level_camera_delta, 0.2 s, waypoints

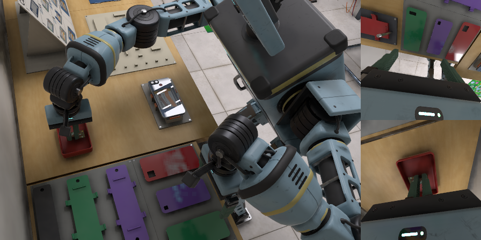R -229 835 575, -5 100 -1, -94 -5 -35, 8. L 144 715 360, 0 100 0, -36 0 93, 110. Base. Camera 867, 7 79 61, 100 -9 0

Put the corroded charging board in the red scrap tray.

R500508500499500501497 L500500500 B500500500
